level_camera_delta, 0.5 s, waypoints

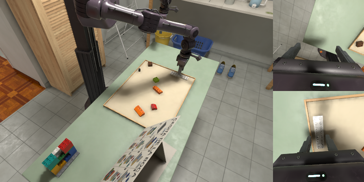R 313 741 869, 0 100 0, -51 -1 -86, 44. L 204 618 1229, 0 100 0, -22 0 -97, 110. Base. Camera 795, 1 74 68, 100 -1 0

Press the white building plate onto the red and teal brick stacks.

R498528498501500499486 L500500500 B500500500
